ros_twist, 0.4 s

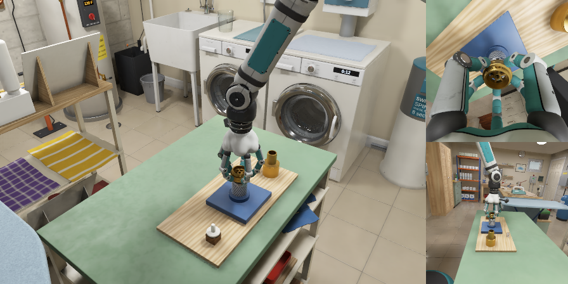R 579 48 122, 0 0 -100, -99 13 0, 49, tips 0 -32 146, 31 -10 146, 19 27 146, -19 25 146, -30 -10 146. Base. Camera 267 775 730, 40 -74 -54, -88 -47 -2

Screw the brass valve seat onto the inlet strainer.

twist: {linear: {x: 0.001, y: -0.002, z: -0.025}, angular: {x: 0.00, y: 0.00, z: 0.00}}
gripper: {position: 0.034}
thumb: {thumb_x: 0.000, thumb_y: 0.000, thumb_z: 0.000}
index: {index_x: 0.000, index_y: 0.000, index_z: 0.000}
middle: {middle_x: 0.000, middle_y: 0.000, middle_z: 0.000}
ring: {ring_x: 0.000, ring_y: 0.000, ring_z: 0.000}
little: {little_x: 0.000, little_y: 0.000, little_z: 0.000}
cmd_vel: {linear: {x: 0.000, y: 0.000}, angular: {z: 0.000}}
